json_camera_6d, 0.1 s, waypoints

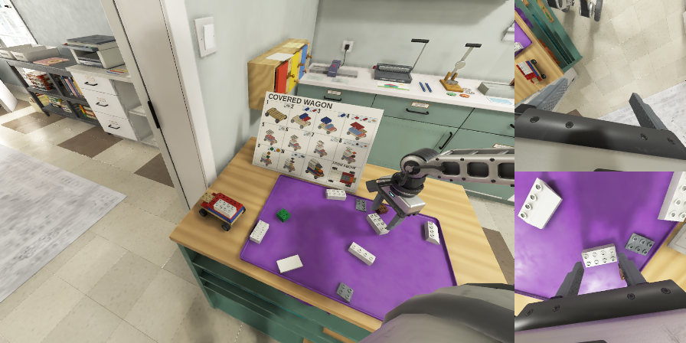R 380 135 607, 0 74 67, -22 -66 72, 61. L -395 42 160, 0 74 67, -91 27 -30, 110. Base. Head -24 42. Camera 560, 0 -74 -67
{"right": {"position": [0.380, 0.135, 0.607], "rotation": [-0.974, 0.150, -0.167, -0.225, -0.655, 0.721], "gripper": 0.061}, "left": {"position": [-0.395, 0.042, 0.160], "rotation": [0.407, 0.613, -0.678, -0.914, 0.273, -0.301], "gripper": 0.110}, "base": [0.000, 0.000, 0.000], "head": [-0.417, 0.735]}

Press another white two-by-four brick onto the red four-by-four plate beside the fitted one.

{"right": {"position": [0.378, 0.146, 0.615], "rotation": [-0.973, 0.154, -0.171, -0.230, -0.655, 0.720], "gripper": 0.061}, "left": {"position": [-0.395, 0.041, 0.160], "rotation": [0.407, 0.613, -0.678, -0.914, 0.273, -0.301], "gripper": 0.110}, "base": [0.001, 0.000, 0.000], "head": [-0.411, 0.730]}
